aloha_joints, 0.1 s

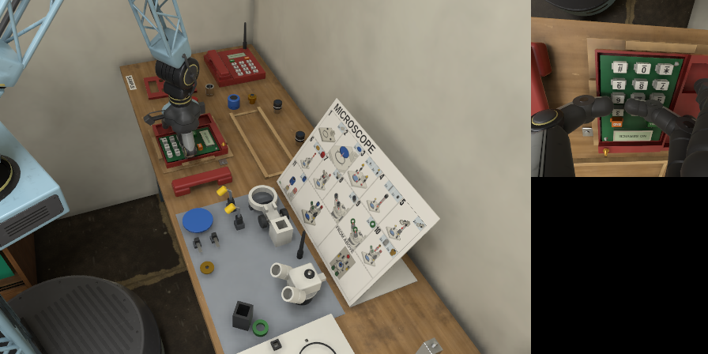R joints 11 37 12 128 -16 15 -54, 565 10 43, 2 6 -100, 38 92 6, 14, tips 0 -20 158, 30 108 169, 0 17 160, -30 109 170. Torso joints 492. Base. Camera 21 -802 933, 51 46 -72, 70 -71 5
[0.199, 0.641, 0.217, 2.231, -0.273, 0.270, -0.944, 0.09, 0.000, -0.020, 0.158, 0.030, 0.108, 0.169, 0.000, 0.017, 0.160, -0.030, 0.109, 0.170, 0.492, 0.000, 0.000, 0.000]

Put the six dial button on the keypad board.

[0.226, 0.589, 0.248, 2.237, -0.259, 0.319, -0.955, 0.09, 0.000, -0.021, 0.158, 0.030, 0.117, 0.163, 0.000, 0.017, 0.160, -0.030, 0.116, 0.165, 0.492, 0.000, 0.000, 0.000]
